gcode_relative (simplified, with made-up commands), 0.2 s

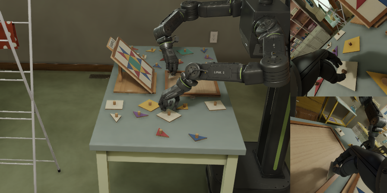R 466 63 56, 0 -2 -100, -44 90 -1, 5, tips 12 28 105, 20 45 106, 5 48 105, -8 34 53, -18 34 48. L 489 379 38, 0 -1 -100, -100 0 0, 25, tips 12 -21 104, 20 -57 106, 5 -58 105, -8 -34 56, -18 -33 51. Base. Camera 540 1665 797, 3 -88 -48, -100 -4 0

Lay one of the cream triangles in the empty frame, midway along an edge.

T1 G91 G1 X1.9 Y5.9 Z-10.3 A0.2 B-0.3 C1.8 S0.0
T2 G91 G1 X0.0 Y0.0 Z0.0 A0.0 B0.0 C0.0 S25.0
